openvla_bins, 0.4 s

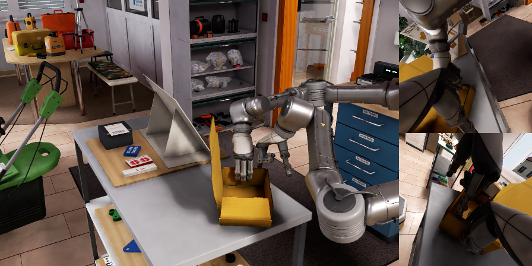R 161 150 1312, 2 94 35, -11 35 -93, 3, tips 18 43 131, 24 62 133, 6 63 133, -11 63 131. L 244 115 1240, 13 95 28, 66 12 -74, 74, tips 9 10 133, 16 -112 134, 7 -47 80, -11 -44 71. Base. Camera 692, -2 -92 -39

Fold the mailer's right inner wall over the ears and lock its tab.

128 131 129 128 128 128 0 128 128 128 128 128 128 128 128 128 128 128 128 128 136 130 128 128 128 181 128 128 128 128 128 128 128 128 128 128 128 128 128 128 128
